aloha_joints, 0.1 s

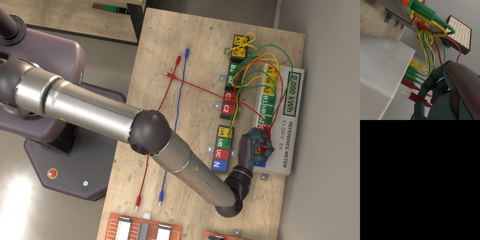R joints 5 82 -14 54 -84 -91 -40, 716 94 140, 73 65 -18, -67 74 -2, 0, tips 18 36 106, 19 56 108, 7 45 63, -10 43 56, -22 42 51. Torso joints 795. Base. Camera 540 -175 1435, -7 19 -98, 96 28 -2
[0.096, 1.432, -0.244, 0.941, -1.466, -1.595, -0.695, 0.00, 0.018, 0.036, 0.106, 0.019, 0.056, 0.108, 0.007, 0.045, 0.063, -0.010, 0.043, 0.056, -0.022, 0.042, 0.051, 0.795, 0.000, 0.000, 0.000]

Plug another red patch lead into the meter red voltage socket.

[0.097, 1.459, -0.243, 0.924, -1.463, -1.591, -0.703, 0.00, 0.021, 0.060, 0.089, 0.025, 0.031, 0.087, 0.007, 0.045, 0.063, -0.010, 0.043, 0.056, -0.022, 0.042, 0.051, 0.795, 0.000, 0.000, 0.000]
